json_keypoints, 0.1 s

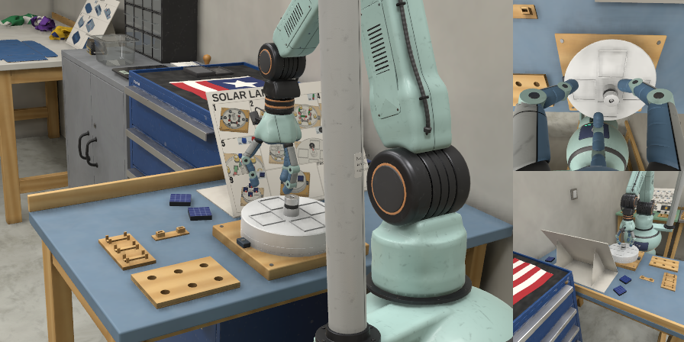R 368 -56 142, -2 1 -100, -59 -81 0, 66, tips 0 -42 146, 36 20 147, -35 20 147. Base. Camera -664 842 655, 73 -60 -34, -62 -78 4
{"arm": {"points": [370.5, -56.2, 262.2, 393.8, -20.5, 142.0, 343.1, -90.5, 142.4], "thumb": [0.0, -42.1, 146.4], "index": [35.8, 19.9, 146.6], "middle": [-35.1, 20.1, 146.6]}, "base": [0.0, 0.0, 0.000]}

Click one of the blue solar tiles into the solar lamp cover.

{"arm": {"points": [392.9, -42.1, 256.2, 411.4, -1.0, 136.0, 370.1, -82.4, 136.4], "thumb": [0.0, -43.3, 145.9], "index": [38.0, 21.8, 146.3], "middle": [-37.7, 21.9, 146.0]}, "base": [0.1, -0.1, 0.000]}
